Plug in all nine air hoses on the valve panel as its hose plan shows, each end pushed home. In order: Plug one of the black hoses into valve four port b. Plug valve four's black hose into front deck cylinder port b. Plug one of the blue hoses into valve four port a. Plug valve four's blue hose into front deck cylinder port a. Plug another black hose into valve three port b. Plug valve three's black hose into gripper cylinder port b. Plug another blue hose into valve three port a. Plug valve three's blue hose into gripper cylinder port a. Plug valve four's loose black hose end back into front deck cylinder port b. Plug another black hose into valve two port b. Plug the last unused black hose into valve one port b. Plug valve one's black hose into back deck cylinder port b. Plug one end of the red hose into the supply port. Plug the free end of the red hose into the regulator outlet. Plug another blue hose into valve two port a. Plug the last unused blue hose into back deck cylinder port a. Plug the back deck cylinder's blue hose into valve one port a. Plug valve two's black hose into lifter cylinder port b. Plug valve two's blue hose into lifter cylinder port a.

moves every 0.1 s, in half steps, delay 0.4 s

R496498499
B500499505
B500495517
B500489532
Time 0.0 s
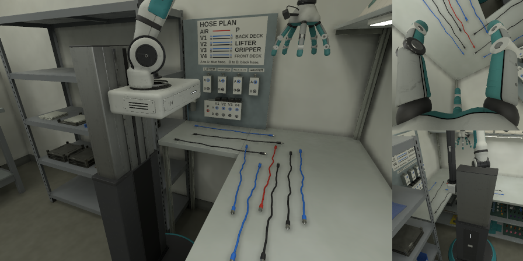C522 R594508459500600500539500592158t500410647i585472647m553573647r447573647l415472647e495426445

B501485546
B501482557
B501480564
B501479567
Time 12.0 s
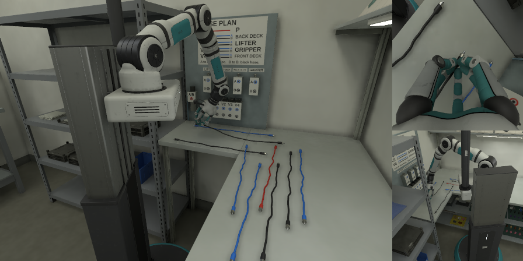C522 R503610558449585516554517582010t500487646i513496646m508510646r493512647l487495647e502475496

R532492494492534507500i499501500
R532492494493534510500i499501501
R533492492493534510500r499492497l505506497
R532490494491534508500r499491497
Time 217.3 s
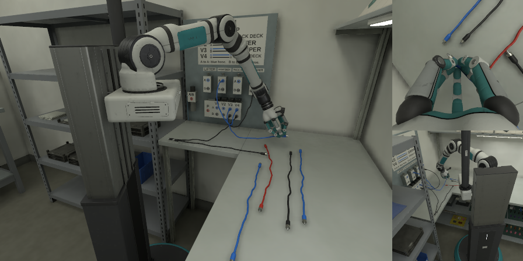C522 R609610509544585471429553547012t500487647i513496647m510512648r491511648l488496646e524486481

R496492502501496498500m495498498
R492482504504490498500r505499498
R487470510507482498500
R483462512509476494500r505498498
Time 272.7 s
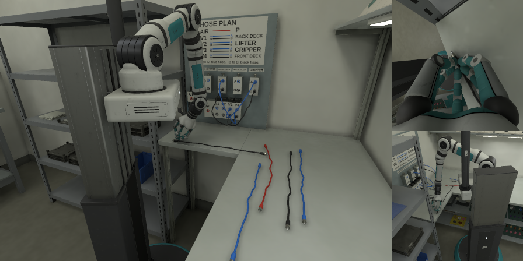C522 R472624537449585512583553480010t500486645i513496645m507510645r493511645l488496645e491473502

hold
R500496497t500501500
R500494497
R501490498i499501499
R502484497
R505474496t500500501i501500501m501502501r499501501l498500501
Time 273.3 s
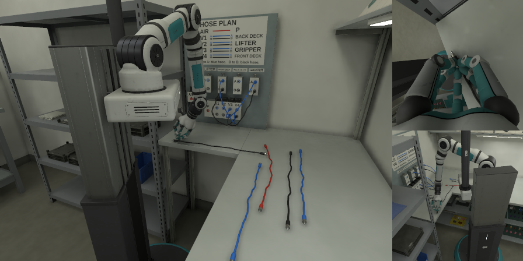C522 R472624537449585512583553480007t500487645i511496645m507509645r493510645l489496645e491473502

R508464496t500501499i499501499m499498499r501498499l502501499
R511452496t500502499i498501499m498498499
R512444494t500500501i501500501m500501501r500500501l499500501
R511448496t500500501i500500501m499500500r501499500l501500500
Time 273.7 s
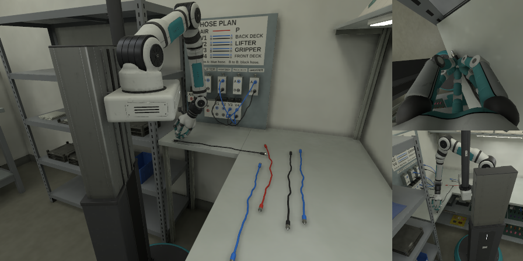C522 R472621537449585512583553480007t500488646i512496645m507509645r493510645l489496645e491470500

R506460495t500502499i498501499m498498498r502497498l503501498
R504478498t500500499i499500501m500501501r501500500l500500501
R501490498t500499500m501501501r500501500l499500501
R500496497t500499501i500500501
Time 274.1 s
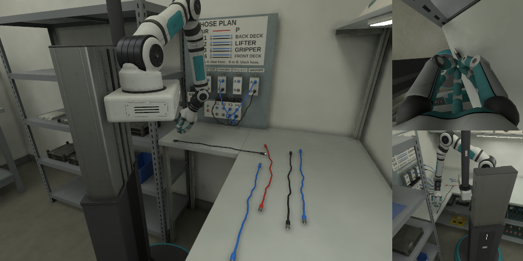C522 R475610537449585512583553480009t500487646i513496646m507510646r492510646l488496646e490461495

hold
hold
hold
R513492492500502503500t500497500i503499500m502503500r498502500l497499500
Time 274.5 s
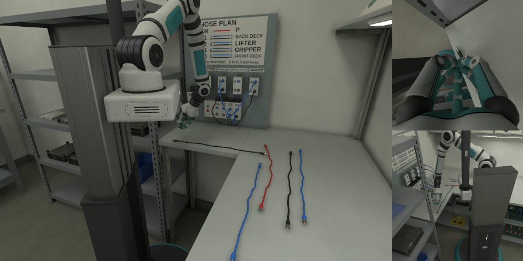C522 R476606536449585512583553480010t500487646i513496647m508510647r493511647l488496647e490458494

R526484485502504507500t500494500i506498500m504506500r496505500l493498500
R536478482502506507500t500491500i509497500m506508500r494508500l490497500
R539478481502506507500t500489500i511497500m507509500r493509501l489496500
R530482483502504507500i509497500m505507500l491497500
R520488487r497505500
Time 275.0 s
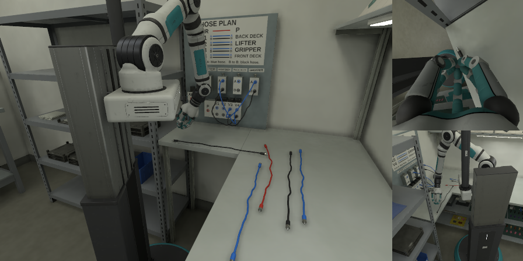C522 R478605535447584512582554480013t500485647i513495647m508511647r492512646l487496647e493458492

R509494494i503499500
R502496497500502500500r499501500
hold
hold
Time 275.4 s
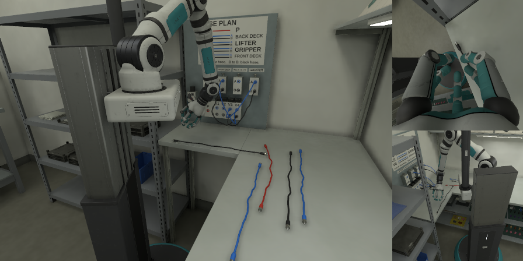C522 R485601532444581516578559478035t500474647i524492647m515520646r485520647l476492646e498456488

hold
R489510502t500501500i499500500r501499500
R477524508500498497500t500504498i495502498m497496498r504495498l505502498
R464536511498496496500t500502500i499501500m499499500r501499500l501500500
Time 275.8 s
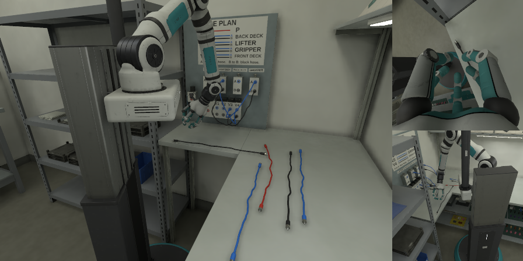C522 R486600532444581516578559477038t500473647i526492647m516522647r484522647l474492647e498456487

R458546513498496496500t500502499i498501499m499499499r501498499l502500499
R452554514499496494500t500504499i495501498m497496498r503496498l505501498
R451556516500496493500t500499500i500499500m500501500r500499500l499500500
R460548513t500499501i501500501m500501501r499501501l500500501
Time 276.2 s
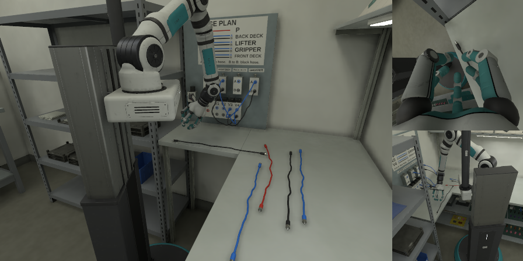C522 R483604533445582515579558477033t500475646i524492646m515520646r486520646l476492646e496460491

R474538508501498496500
R486528502i501500501
R493522500
R496514499
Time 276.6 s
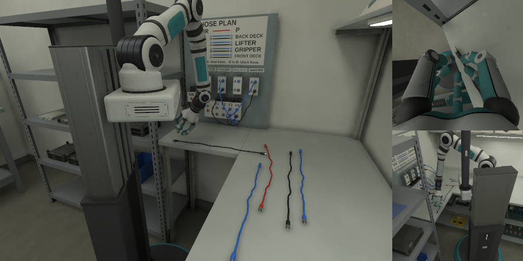C522 R473617537447584512581554479029t500477646i522493645m513519645r487518645l478493645e491468499

R497510498t500502500i499500500m500499500r501499500l501500500
R500506497t500502499i498501499m499498499r502498499l502501499
R502504497t500505498i493502497m496494497r505494497l506502497
R504502498t500503500i498501500m499498500r502498500l502501500
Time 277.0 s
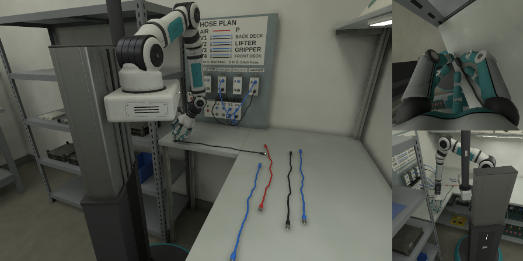C522 R470623538448585512582553480033t500476647i523493646m514520646r485520647l477492646e490472501

R502502497t500503501i496501501m498497501r502498501l504501501
R502502497t500503501i499500502m497496502r501499502l505502502
R502502497t500504501i497501501m498497501r502497501l503501501
R502500497t500505500i495502500m497496500r503496500l505502500
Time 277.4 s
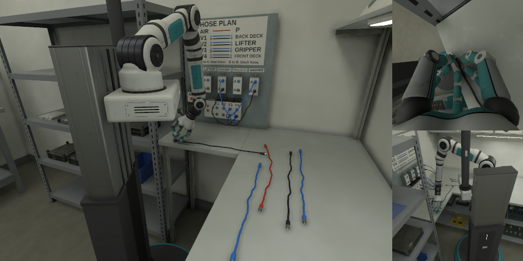C522 R470625537448585513582553480028t500478646i521493646m513518645r487518646l479493645e491474502

Rt500502499i497501499m499498499r501498499l503501499
Rt500505497i492502496m495493496r504494496l508503496
Rt500502500i497501500m499498500r502497500l502501500
Rt500501499i498501499m499499499r501498499l502501499
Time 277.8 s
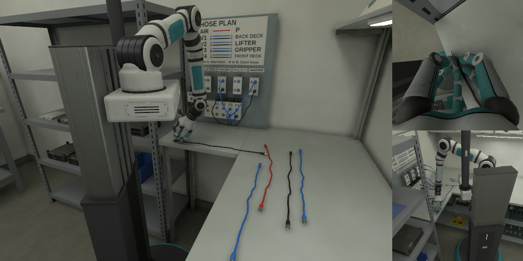C522 R471625537448585512582553480019t500483647i518494647m510514647r490515647l483495647e491475502

Rt500503499i496502498m498497498r503496498l504501498
Rt500501501i500500501m500500501r500500501l500500501
Rt500501500i498500500m499499500r501498500l502500500
Rt500501499i498501499m499498499r501498499l502501499
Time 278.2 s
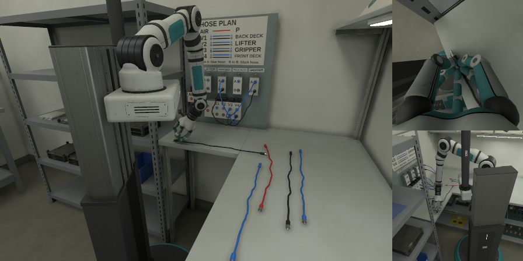C522 R471625537448585512582553480010t500487646i513496646m508510645r492511646l488496646e491475502

Rt500500501i501500500m501501500r499500500l499500500
Rt500500501i501500501m500500501r500501501l499500501
R500494497
R501490498
R502484497
R504474495
R508464496
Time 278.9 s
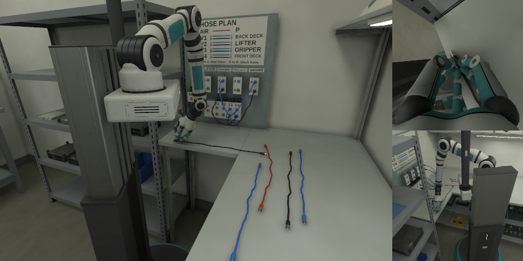C522 R472625537448585512582553480010t500487647i513496647m508511646r492511647l487496647e491474502

R511452496
R512444494
R511448496
R508460496
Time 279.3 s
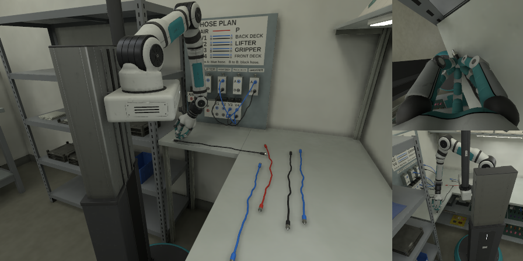C522 R472621537448585513582553480010t500487647i513496647m508511647r492511647l488496647e491471501

R504476498
R502490497
R500496497
hold
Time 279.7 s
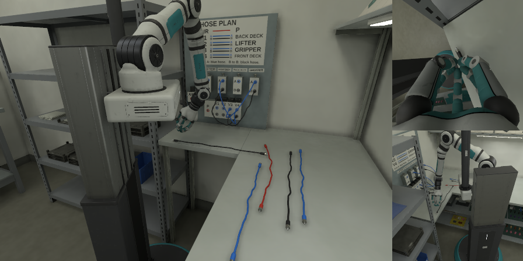C522 R475609536449585513582553480010t500487647i513496647m508511647r492511647l488496647e491461495

hold
hold
R513490492500502503500t500497500i502499500m502502500r498502500l497499500
R528478486501506506500t500494500i506498500m504505500r496505500l494498500
R536472482502508507500t500490500i509497500m506508500r494507500l491497500
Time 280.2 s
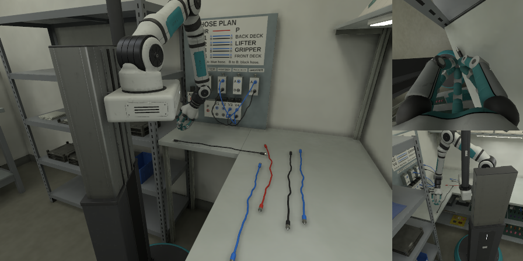C522 R476608536448585512582553480010t500487647i513496647m508511647r492511647l488496647e491460494

R537472480502506507500t500489500i511496500m507510500r493509500l489496500
R529476484501504506500t500491500i509497500r494508500l491497500
R520484490500504503500
R509492494
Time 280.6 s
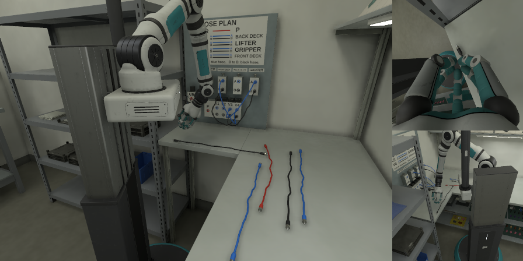C522 R481604534446583515580556477020t500481647i517495646m511514646r490515647l483495647e495458491

R504496495
R500498497502500501500
hold
hold
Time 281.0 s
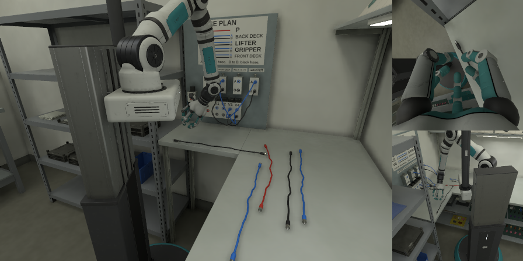C522 R486601532444581517577558476038t500473647i525492646m516521646r484522647l475492647e498456487

hold
R489510502498500499500t500502500i499500500m499499500r501499500l501500500
R477524508t500505498i495502498m496495498r504495498l506502498
R466536512498498496500t500502500i499500500m499499500r501499500l501500500
R458546513499496494500t500502499i498501499m499498499r502498499l502501499
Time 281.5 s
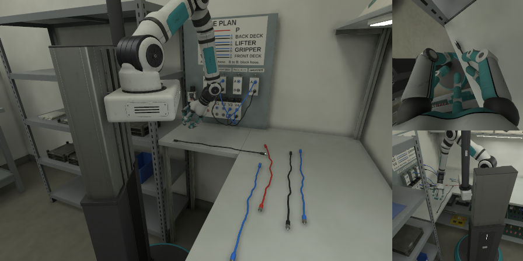C522 R486600532444581518577559476039t500473647i526492647m516522647r484522647l474492647e498456487

R451554516499496494500t500504499i495502498m497496498r503495498l505502498
R451556519498496493500t500501500i500500501m500500501r500499500l500500501
R462550514499496494500t500499501m501501501r499501501
R472540507501498496500t500497501
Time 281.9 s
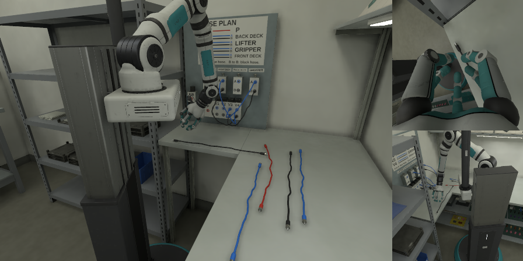C522 R481607534445582516578557476032t500476646i523492646m514519646r486520646l477493646e495462493

R486530502
R493522500
R496514499
R498508499t500502500i498501500m499499500r501499500l502500500
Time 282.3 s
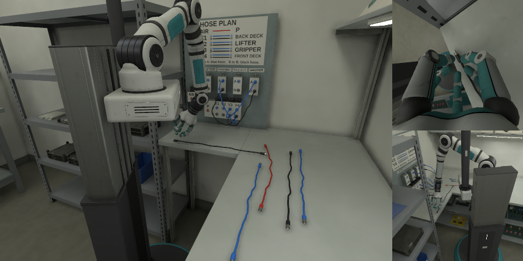C522 R472619538448584513581554478030t500477646i523493646m514519646r486519646l478493646e490470501

R500504497t500502499i497501499m498498499r502498499l503501499
R502504497t500505498i492502497m496494497r505494497l508503497
R502504497t500502500i498501500m499499500r501498500l503501500
R502504497t500505501i497501501m498498501r502498501l503501501
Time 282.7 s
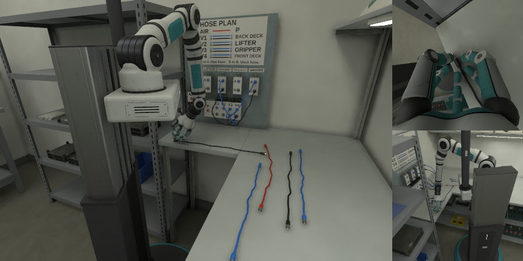C522 R470624538449585513582553478033t500475647i523493647m514519646r485520647l477493647e490473502

R502502497t500502502i498501502r501499502l502501502
R502500497t500504501i496501501m498497501r502497501l504501501
R502500497t500505500i495501500m497496500r503497500l504501500
Rm497496500r502497500
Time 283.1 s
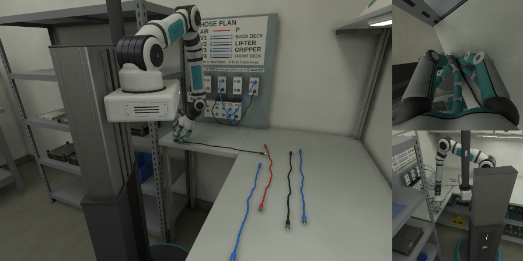C522 R471625538449585513582553478024t500479645i518494645m512516645r489516645l482494645e491474502

Rt500504498i494502497m497496498r503496498l506502497
R498498499t500502500i498501500m499499500r500499501l502501500
Ri499501499m499499499r500500499l502501499
Rt500503499i495502498m497496498r503496498l505501498
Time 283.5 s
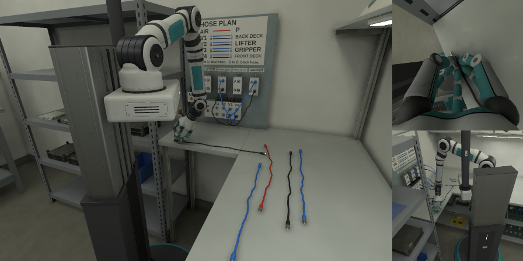C522 R471626538449585513582553478016t500484647i515495647m510514647r490513646l485495647e491475502

Rt500501500i500500501m500500501r501499500l500499500
Ri500500501m500499501l499500501
R500496497
R500494497r500500501
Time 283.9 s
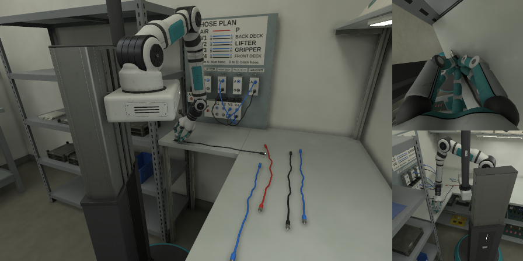C522 R471626538449585513582553478011t500487647i512496646m508512646r492511646l488496646e491475502

R501490498
R502484497
R504474495
R506464495
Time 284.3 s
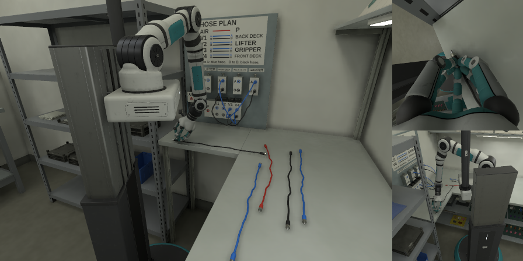C522 R471625538449585513582553478010t500487647i512496647m508511647r492511646l487496647e491474502

R511452496
R512444494
R511450496
R508462496
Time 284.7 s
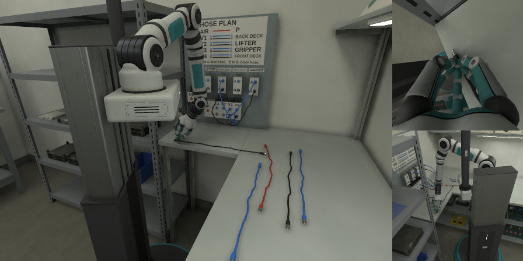C522 R472621537449585513582553478010t500487647i512496647m508511647r492511647l487496647e491470500

R504476498500498500500
R501488498
R500496497
hold
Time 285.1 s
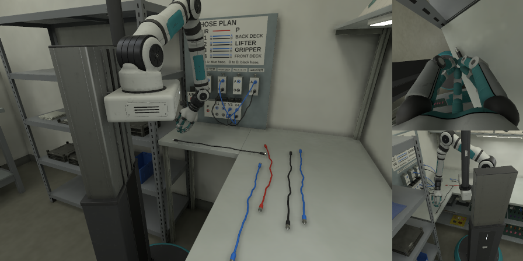C522 R475610537449585514582553478010t500487647i512496647m508511647r492511647l487496647e491461495

hold
R513488492500504503500t500499500i501499500m500501500r499501500l499499500
R528478486501506506500t500495500i505498500m502503500r497503500l496498500
R537472480502506507500t500492500i508497500m504506500r495506500l493497500
R538470479502506507500t500490500i510497500m506508500r494508500l490497500
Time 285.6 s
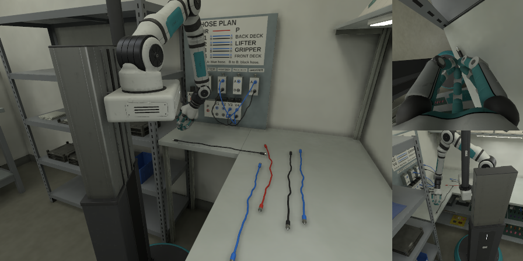C522 R476608537449585513582553479010t500487647i512496647m508511647r492511647l487496647e491460494

R531474485504506505500t500490500i511497500m507509500r494509500l490497500
R520484490502504504500l492498500
R508492493
R502496497i502499500
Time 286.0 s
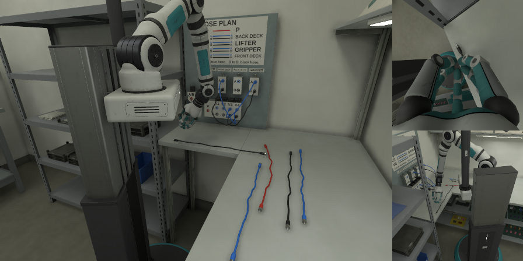C522 R482604534446582516579557476019t500481647i517494647m510514647r489514647l483494647e496457489

R501496498
hold
hold
hold
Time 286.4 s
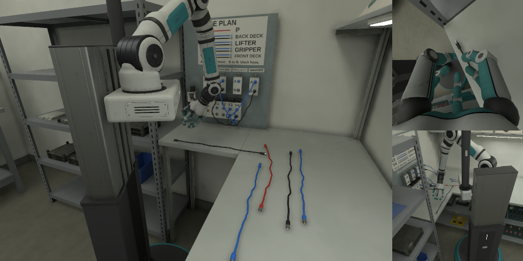C522 R486601532444581519577559474037t500473647i526492647m516522647r484521647l475492647e498456487

R487512500500502500500t500501499i499500499m499499499r501499499l502500499
R474528505498502499500t500505498i494502497m496495497r504495497l506502497
R463542510498500496500t500502500i499500500m499499500r501498500l502500500
R455550514499500494500t500501500i499500500m499499500r501499500l501500500
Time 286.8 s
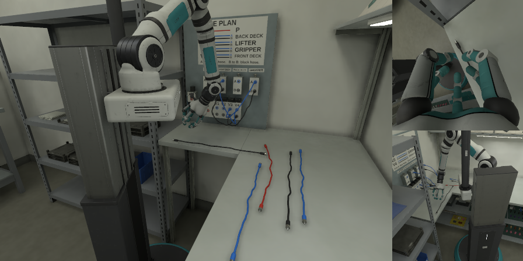C522 R487600532444581518577559474038t500473647i526492647m516522647r484522647l474492647e498456487

R448560516499500494500t500503499i496501499m497496499r503496499l505502499
R448562516499500494500t500500501i501500501m500500501r499501501l500500501
R457554511499500494500t500501500i500501500m500499500r501499500l501500500
R471542506499500494500t500498501i502500501m502502501r498503501l497499501
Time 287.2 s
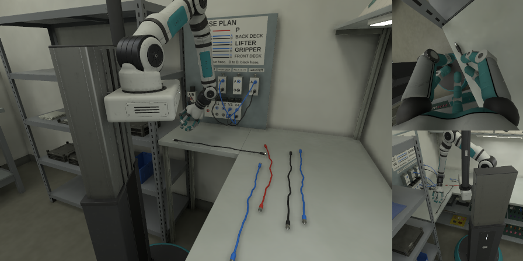C522 R479609535446582518578557473032t500476646i524492646m514520646r486519646l477492646e495462493

R483532502i501500501
R492524501
R496516499
R498508499t500501500i499500500m499500500r501499500l501501500
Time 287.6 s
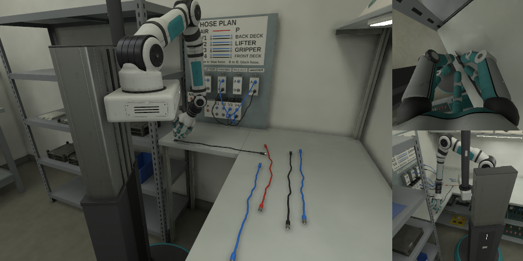C522 R470621538449584516580554473030t500477646i523493646m514518646r487518646l478493646e491469500

R500506497i497500499m499499499r501498499l502501499
R502504497t500505498i493502497m496495497r504494497l507502497
R502504497t500506497i491503496m495494497r505494497l509503496
R504504498t500504498i495502498m497496499r503496498l505502498
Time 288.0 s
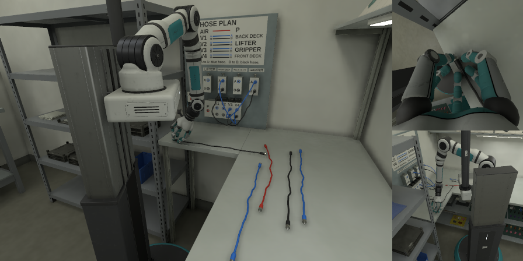C522 R469626538450585516580553473033t500476646i524493647m515520646r486520646l477492646e490475503

R504502498t500503499i496501498m497497499r503497498l504501498
R502502497t500496502i505498503m503504503r497504503l495498503
R501500496t500499502i502499503m501502503r499502503l498499503
Rt500500502i501500503m500502503r500502503
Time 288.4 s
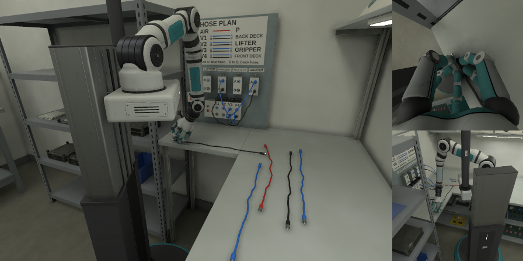C522 R470627538450585516580553473020t500481644i516495644m510514644r490514644l484495643e491476503

Rt500503501i498501501m499501502r501500502l502501501
Rt500504501i496502501m498499502r501499502l504501501
Rt500505500i495502500r502499501l504501500
Rt500505500m498499501r503498501l505502500
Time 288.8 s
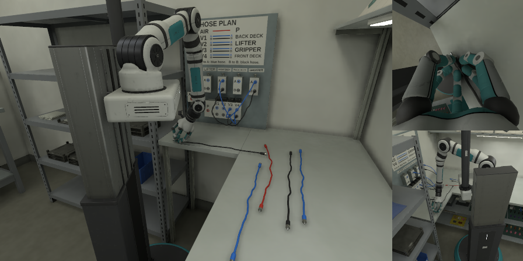C522 R470627538450585517580553473020t500480646i519494646m511513645r489513645l481494646e491476503

Rt500503499i495501498m497499499r503499499l504502498
Rt500506497i491503495m494495496r506495496l509503495
Rt500506497i490503495m493494496r507494496l509503495
Ri492503496r506494496
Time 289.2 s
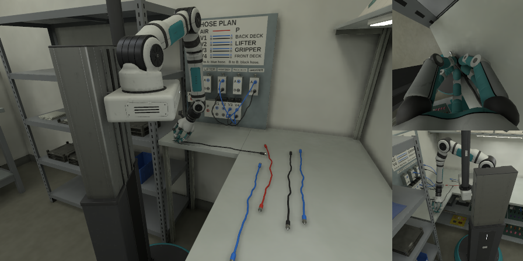C522 R470627538450585517580553473014t500485647i515495647m510511646r490511646l485495647e491476503

R500498497t500503498i495502497m495495497r505495497l505502498
R500496497
R500490497t500497502i503499502m499502501r501502501l498499502
R502484497t500500501i499501500m497499499r503499499l501500500
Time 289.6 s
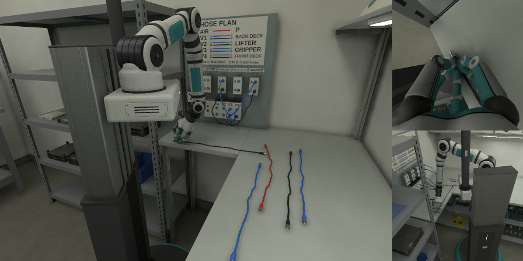C522 R470628538450585517580553473008t500489645i510497645m509509646r491509646l490497645e491476503

R505474496t500504498i494502497m494495496r506495496l505502497
R508462496t500501500i501500500m498500500r502500500l499500500
R510450493r502500500l498500501
R512444494t500499501m498501500r503501500
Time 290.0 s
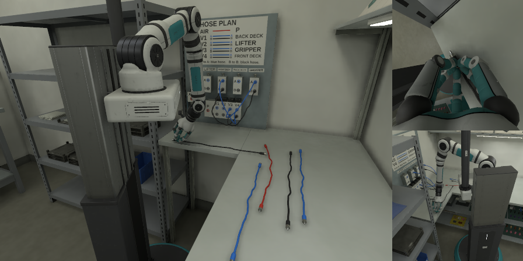C522 R471626538450585517580553473012t500487647i511496646m510510647r490510647l489496646e491474502

R509450494m497500499
R506462495m496500499
R505476496m496499499r504499499
Rm495499499
